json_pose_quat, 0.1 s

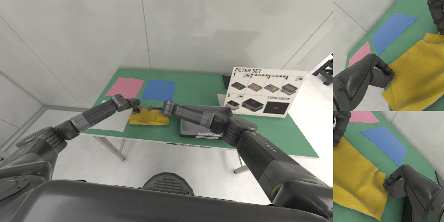R 516 56 15, 1 0 -100, 100 9 1, 0, tips 16 43 122, 22 48 125, 6 41 122, -10 43 56, -22 42 51. L 524 259 14, 1 0 -100, -99 15 -1, 0, tips 16 -39 123, 25 -44 124, 6 -42 122, -10 -41 57, -22 -41 51. Base. Head 6 52. Camera 67 10 631, 61 6 -79, 10 -99 0
{"right": {"position": [0.516, 0.056, 0.015], "rotation": [0.005, 0.676, 0.737, 0.004], "gripper": 0.000, "thumb": [0.016, 0.043, 0.122], "index": [0.022, 0.048, 0.125], "middle": [0.006, 0.041, 0.122], "ring": [-0.010, 0.043, 0.056], "little": [-0.022, 0.042, 0.051]}, "left": {"position": [0.524, 0.259, 0.014], "rotation": [0.004, -0.654, 0.757, -0.002], "gripper": 0.000, "thumb": [0.016, -0.039, 0.123], "index": [0.025, -0.044, 0.124], "middle": [0.006, -0.042, 0.122], "ring": [-0.010, -0.041, 0.057], "little": [-0.022, -0.041, 0.051]}, "base": [0.000, 0.000, 0.000], "head": [0.105, 0.906]}

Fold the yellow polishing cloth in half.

{"right": {"position": [0.516, 0.055, 0.016], "rotation": [0.004, 0.676, 0.737, 0.001], "thumb": [0.018, 0.061, 0.113], "index": [0.019, 0.034, 0.118], "middle": [0.005, 0.035, 0.117], "ring": [-0.010, 0.044, 0.056], "little": [-0.021, 0.042, 0.051]}, "left": {"position": [0.525, 0.259, 0.017], "rotation": [0.004, -0.654, 0.757, -0.003], "thumb": [0.018, -0.062, 0.113], "index": [0.018, -0.034, 0.118], "middle": [0.004, -0.035, 0.117], "ring": [-0.010, -0.043, 0.056], "little": [-0.022, -0.042, 0.051]}, "head": [0.107, 0.905]}
